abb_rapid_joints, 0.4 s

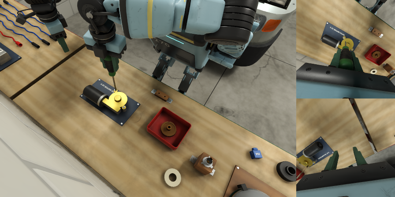R joints 151 59 -95 106 -71 104 -111, 470 -317 1024, 0 0 -100, -34 -94 0, 46. L joints 165 1 -108 77 135 -86 83, 468 -50 1070, 0 -1 -100, -27 96 -1, 29. Torso joints 323. Base. Camera 725 272 1494, -45 -28 -85, -57 82 3
T_ROB_R: MoveAbsJ [150.7,58.7,-94.9,105.7,-70.6,104.3,-111.4], vmax, fine, tool0;
T_ROB_R: g_MoveTo 45.9;
T_ROB_L: MoveAbsJ [165.0,1.0,-107.8,76.6,135.4,-86.3,83.1], vmax, fine, tool0;
T_ROB_L: g_MoveTo 28.8;
Set_torso [322.7];
Set_base [0.0,0.0,0.0];

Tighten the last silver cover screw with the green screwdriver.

T_ROB_R: MoveAbsJ [150.6,58.7,-94.9,105.7,-70.6,104.3,-111.4], vmax, fine, tool0;
T_ROB_L: MoveAbsJ [159.9,0.3,-100.1,76.0,128.6,-90.3,129.9], vmax, fine, tool0;
T_ROB_L: g_MoveTo 0.4;
